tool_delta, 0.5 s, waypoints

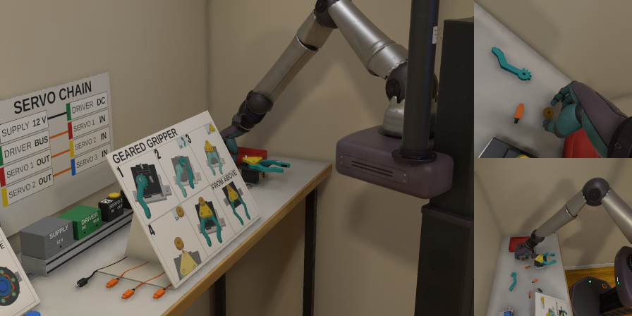R -44 627 1926, 1 100 0, -90 1 43, 21, tips 15 22 124, 15 71 125, 6 45 63, -10 43 57, -22 42 52. Base. Camera 650, 0 30 95, 100 1 0

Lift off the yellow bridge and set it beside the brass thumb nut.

R516448428500500500519t500487500i500514500m500499510r500499508l501498506 B500500500
